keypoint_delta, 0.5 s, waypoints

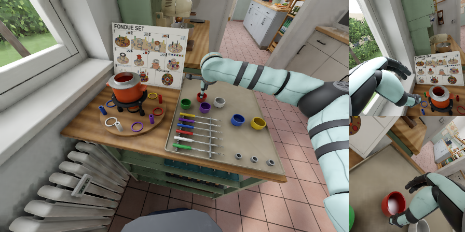R 154 363 472, 0 100 0, 34 0 94, 64, tips 13 2 104, 18 78 105, 3 78 105. L -254 -62 171, 38 84 40, 42 23 -88, 45, tips 12 -10 104, 20 -67 105, 6 -68 105. Base. Head -6 36. Camera 424, 2 76 65, 100 -3 0

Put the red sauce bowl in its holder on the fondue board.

R499511500502500504497500496t500502500i500498500m500498500 L500500500501501497497499504t500500500i500500500 B500500500
